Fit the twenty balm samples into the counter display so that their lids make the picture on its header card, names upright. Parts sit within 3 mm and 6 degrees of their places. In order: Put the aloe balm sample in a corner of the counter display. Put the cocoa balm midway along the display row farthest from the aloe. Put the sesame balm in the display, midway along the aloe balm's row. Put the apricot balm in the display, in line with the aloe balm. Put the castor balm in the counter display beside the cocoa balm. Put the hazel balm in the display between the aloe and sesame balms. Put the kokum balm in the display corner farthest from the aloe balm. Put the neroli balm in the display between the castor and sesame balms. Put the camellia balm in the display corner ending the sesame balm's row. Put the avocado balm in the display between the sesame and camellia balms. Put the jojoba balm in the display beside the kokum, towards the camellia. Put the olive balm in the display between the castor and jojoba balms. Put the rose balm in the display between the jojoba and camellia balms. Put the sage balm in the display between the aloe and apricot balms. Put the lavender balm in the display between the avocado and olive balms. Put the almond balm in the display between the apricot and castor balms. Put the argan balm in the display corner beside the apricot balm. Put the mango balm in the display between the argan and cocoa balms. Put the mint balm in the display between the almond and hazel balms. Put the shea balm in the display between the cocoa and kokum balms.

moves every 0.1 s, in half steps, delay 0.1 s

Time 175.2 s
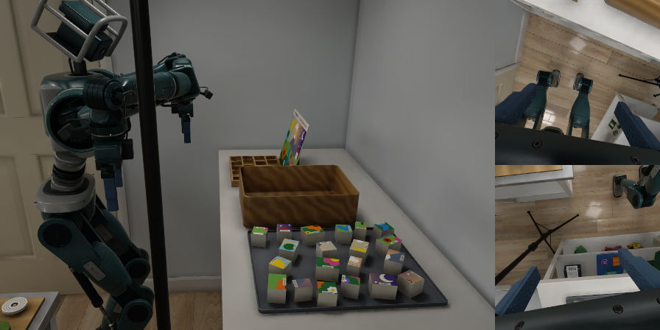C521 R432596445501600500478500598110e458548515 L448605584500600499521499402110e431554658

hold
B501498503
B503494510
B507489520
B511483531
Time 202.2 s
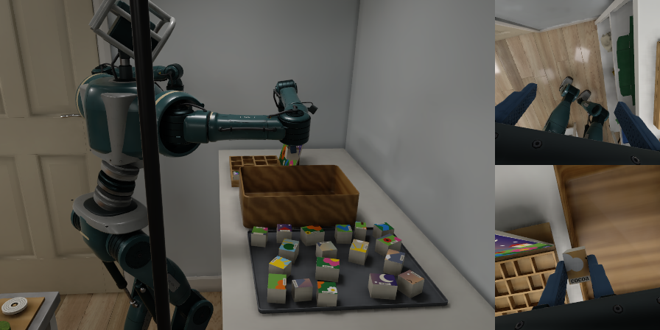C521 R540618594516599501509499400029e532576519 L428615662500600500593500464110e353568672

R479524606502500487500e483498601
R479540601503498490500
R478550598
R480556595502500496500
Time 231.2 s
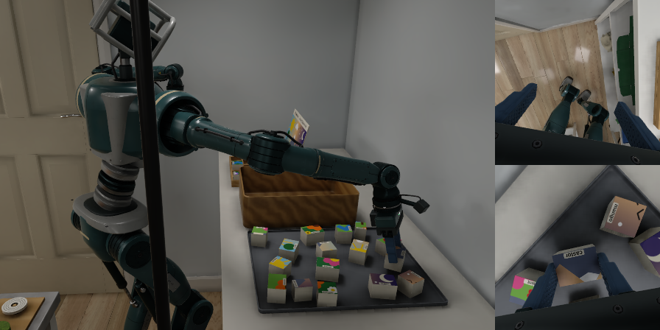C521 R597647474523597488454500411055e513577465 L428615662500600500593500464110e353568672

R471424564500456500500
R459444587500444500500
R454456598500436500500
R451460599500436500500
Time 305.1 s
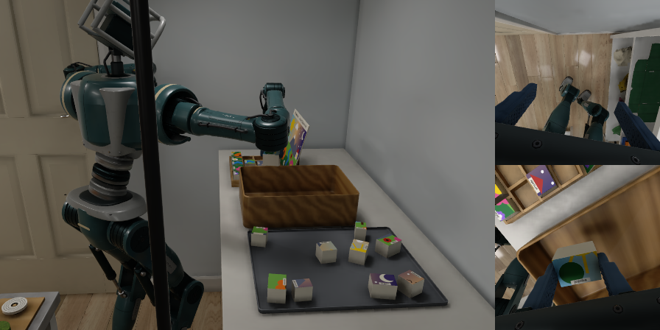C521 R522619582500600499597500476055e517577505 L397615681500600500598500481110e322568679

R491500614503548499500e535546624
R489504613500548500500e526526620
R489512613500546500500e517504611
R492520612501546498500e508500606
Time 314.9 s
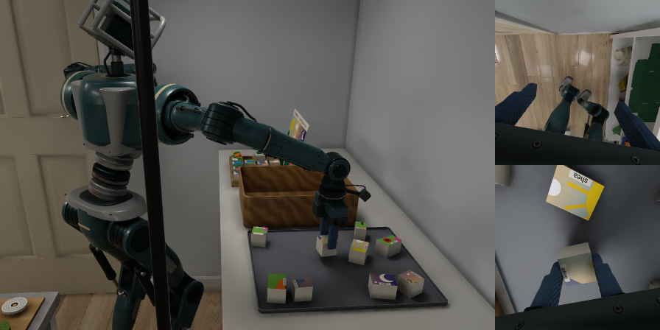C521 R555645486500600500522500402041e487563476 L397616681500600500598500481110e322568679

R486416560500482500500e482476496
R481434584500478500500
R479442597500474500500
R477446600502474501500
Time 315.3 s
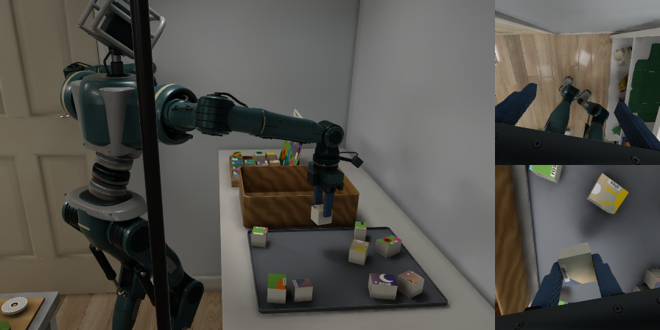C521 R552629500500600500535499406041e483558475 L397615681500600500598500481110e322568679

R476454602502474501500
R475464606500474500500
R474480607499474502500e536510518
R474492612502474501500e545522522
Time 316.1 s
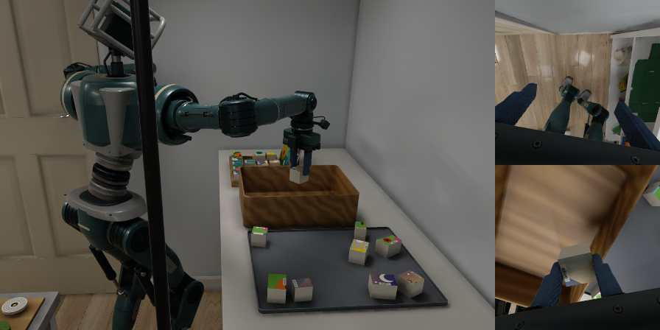C521 R541619545500600500568500427041e496561483 L397615681500600500598500481110e322568679

R474500612502474501500
R474502612502474501500
R474502612500474500500
R474500612500476500500
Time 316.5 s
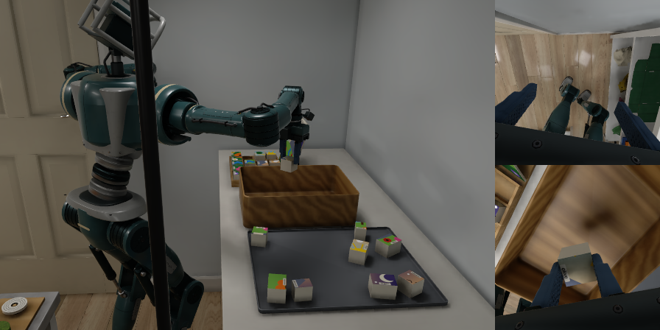C521 R535619572500600500582500443041e514574500 L397615681500600500598500481110e322568679

R474500612500476500500e555554605
R474500612500474500500
R474500612502474501500
R474504612502474501500
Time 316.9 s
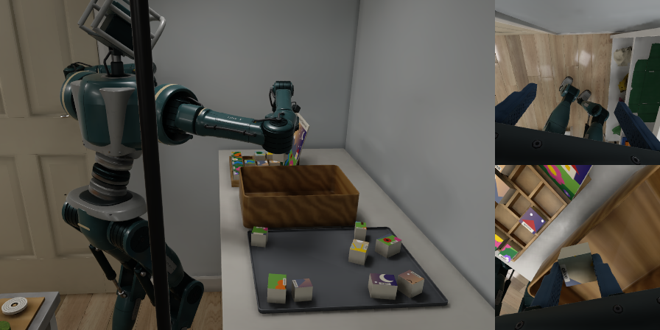C521 R530619593500600499590500457041e522582517 L397615681500600500598500481110e322568679

R474512612500474500500e517520611
R473524609500474500500e508510605
R475534606501474498500e500510598
R475540604503474499500
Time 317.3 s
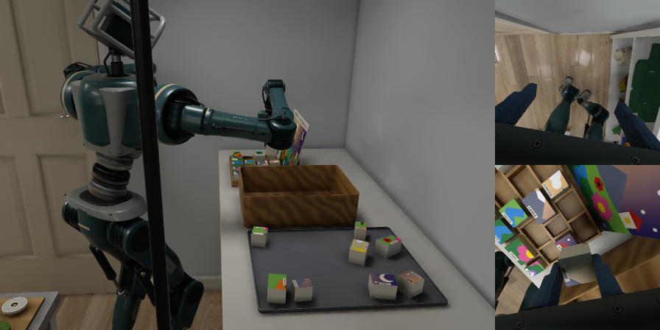C521 R524623616500600499597500475041e526587541 L397615681500600500598500481110e322568679

R475544604502474501500
R475544604502474501500
R475542599501474498500
R478538594501476498500
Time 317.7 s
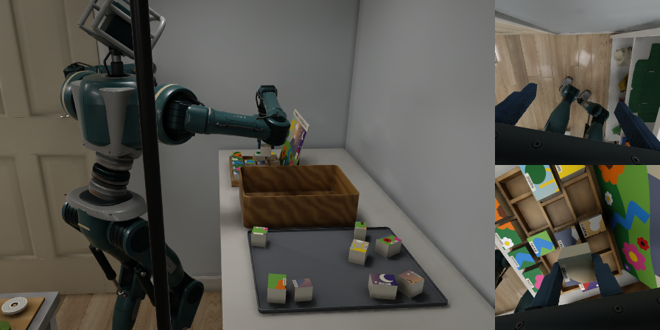C521 R519632638500600499600500494041e523591562 L397615681500600500598500481110e322568679

R483530574502482501500
R489524553502486501500
R496514527
hold
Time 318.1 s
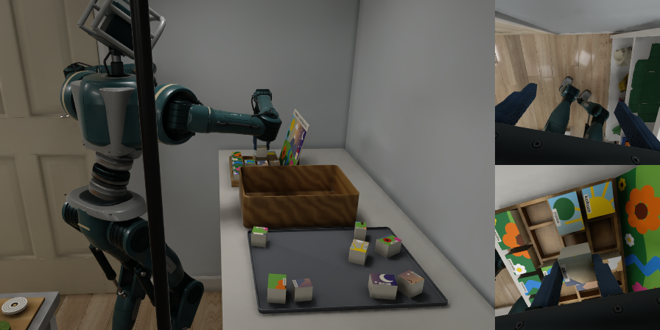C521 R515638652500600499600500507041e516592578 L397615681500600500598500481110e322568679

hold
hold
R501510503
R502522505
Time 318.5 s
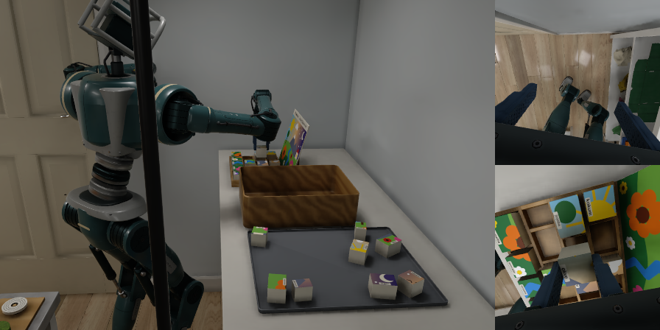C521 R515638652500600500600500507041e516592577 L397615681500600500598500481110e322568679

R501530503
R500532500
R501528498
R500524500
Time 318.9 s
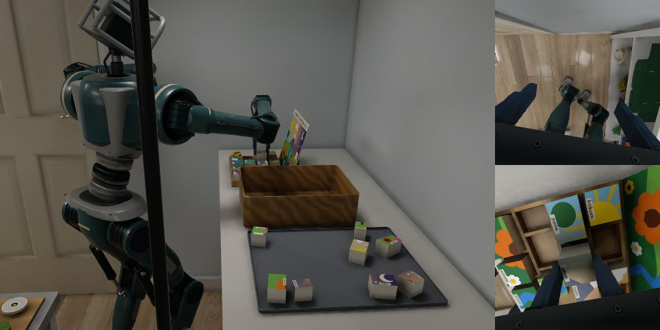C521 R516644653500600500600500507041e516595578 L397615681500600500598500481110e322568679

R500524500
R500526500
R500520500
R500514500
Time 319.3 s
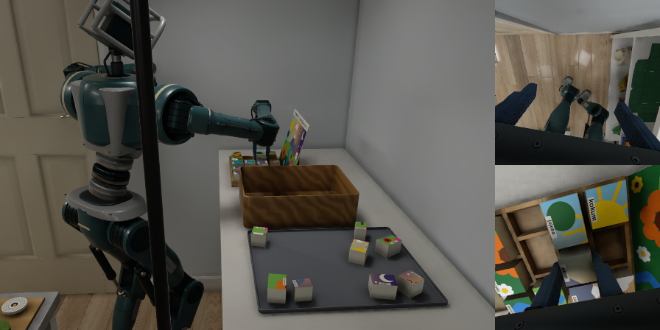C521 R516649653500600500600500507041e515597577 L397615681500600500598500481110e322568679

hold
hold
hold
R500500500500500500509
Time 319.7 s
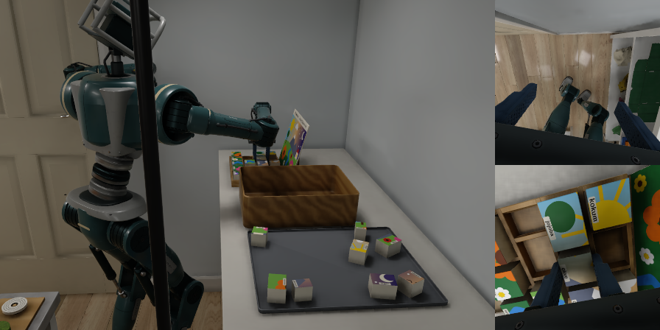C521 R516650653500600500600500507041e515598577 L397615681500600500598500481110e322568679

hold
hold
hold
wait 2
R501474498
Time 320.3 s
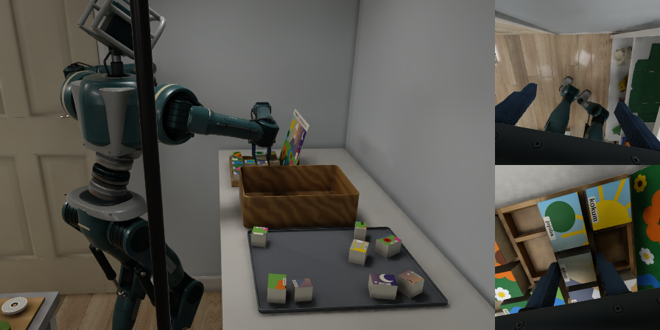C521 R516650653500600500600500507050e515598577 L397615681500600500598500481110e322568679

R503448490
R509436460500502500500
R514440427500504500492
R520450405500506500500
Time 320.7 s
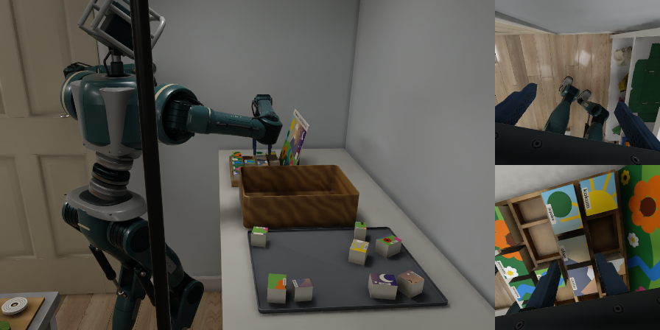C521 R517640647500600500600500506049e518594574 L397616681500600500598500481110e322568679

R523458395500506500500
R525464394499506502500
R528466393499504502500
R532466395497504501500
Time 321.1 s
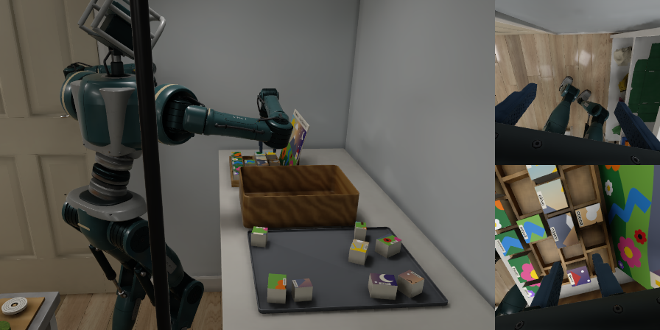C521 R522631626500600501600500502042e524591554 L397615681500600500598500481110e322568679

R534468396498506499500
R536476395500506500500
R537486393499506502500
R541494395
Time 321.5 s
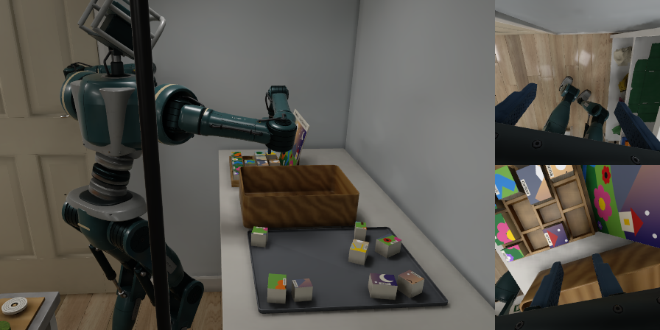C521 R529626604500600501600500498042e525586532 L397616681500600500598500481110e322568679

R544498397498504499500
R547500396498506499500
R549500397500506500500
R552500399500506500500
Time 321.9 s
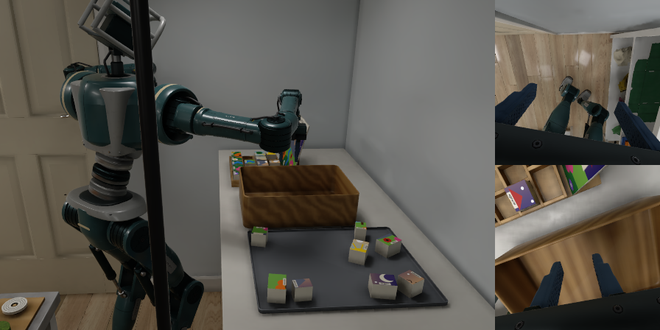C521 R539625582500600500600500494042e520580512 L397615681500600500598500481110e322568679

R554500400500506500500
R556500400499506502500
R558500401
R560500405498504499500
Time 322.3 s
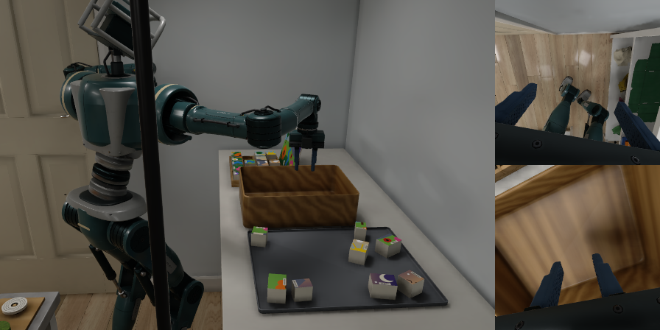C521 R550625561499600500599501490042e512572497 L397615681500600500598500481110e322568679

R562500406498506499500
R564500407498506499500
R566500408500506500500
R569500409500506500500e497508496
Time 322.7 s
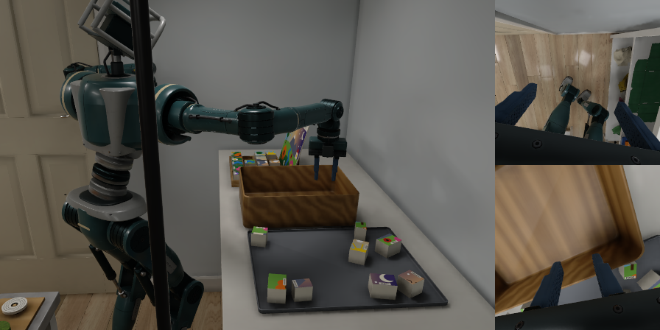C521 R563625541500600500599500486042e507568492 L397615681500600500598500481110e322568679

R571502410498506499500
R570512417498504499500
R566530425498504499500
R551556443498506499500
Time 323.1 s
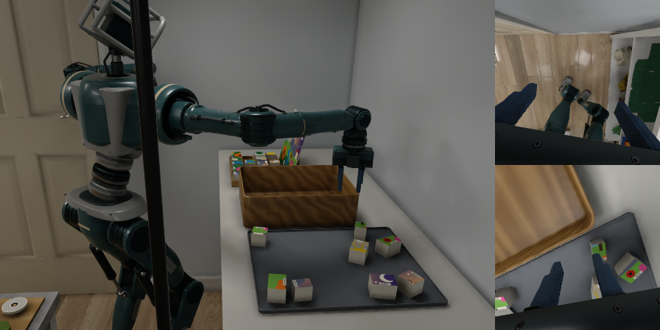C521 R578627522499600500598501482042e508570493 L397615681500600500598500481110e322568679

R534578463
R521576479501504498500
R513556487
R508528493
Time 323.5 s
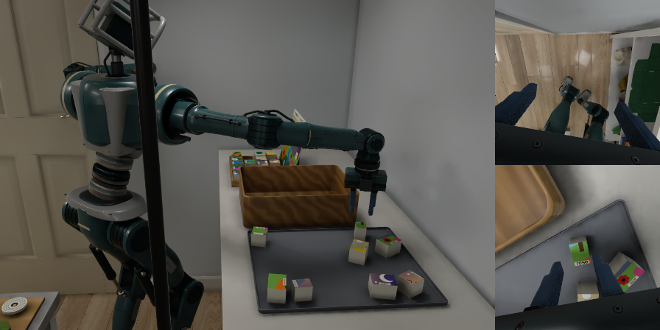C521 R585642514500600501598500479042e513574499 L397615681500600500598500481110e322568679

R503510499498500499500
hold
hold
R499516502500502500500
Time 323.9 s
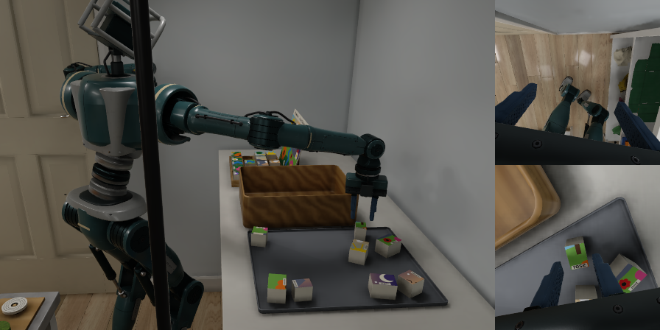C521 R585644514500600500598500479042e513575499 L397615681500600500598500481110e322568679

R499532502
R501540503
R502536501500500500495
R500526500
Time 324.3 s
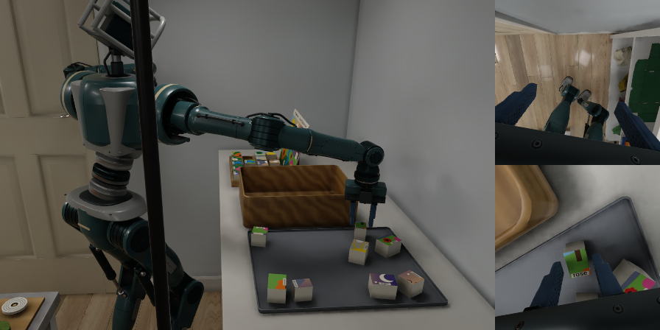C521 R586650515500600500598500478042e514576500 L397615681500600500598500481110e322568679

R498514499
R500506500
hold
hold
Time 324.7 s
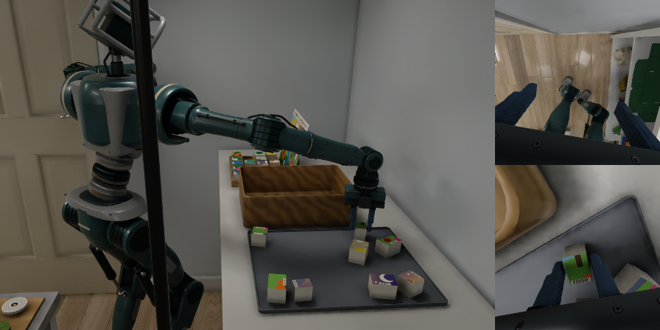C521 R586653515500600500598500478037e514577501 L397615681500600500598500481110e322568679

R500500500500500500490
hold
hold
hold
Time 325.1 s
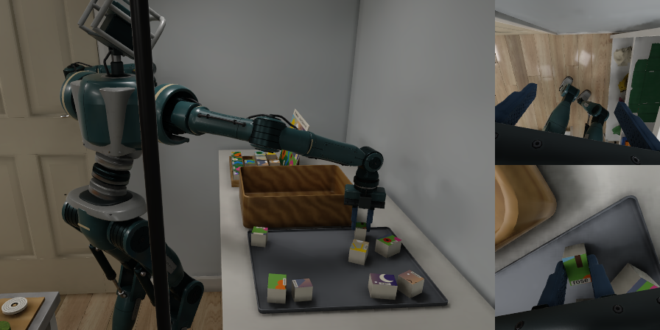C521 R586653515500600500598500478029e514577501 L397615681500600500598500481110e322568679

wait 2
R500474500
R499444502500502500500
R498412504500508500500
R496396509500514500500
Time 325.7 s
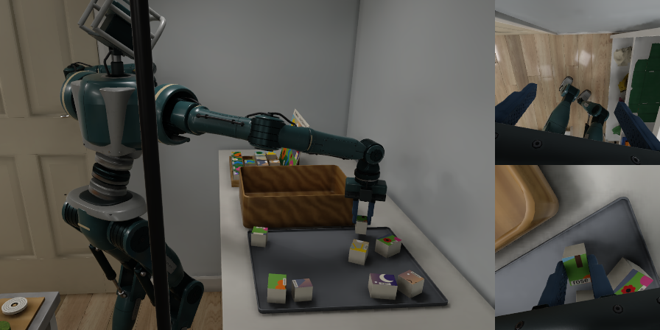C521 R585645515500600500597500477029e514575500 L397615681500600500598500481110e322568679

R490388515500522500500
R484394528500528500500
R471424555500532500500
R457456582500532500500
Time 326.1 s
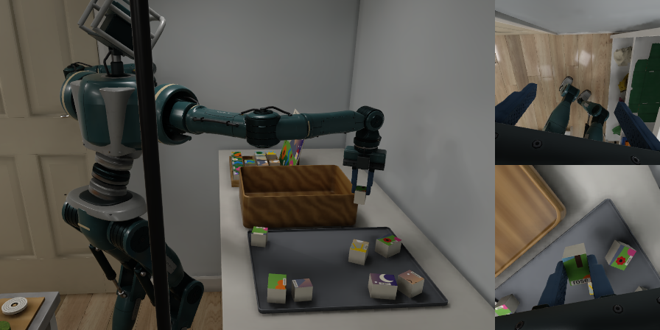C521 R583623519500600500592500461029e511572497 L397615681500600500598500481110e322568679

R448482597500532500500
R446496600502532501500
R445502602502532501500
R444502604502532501500
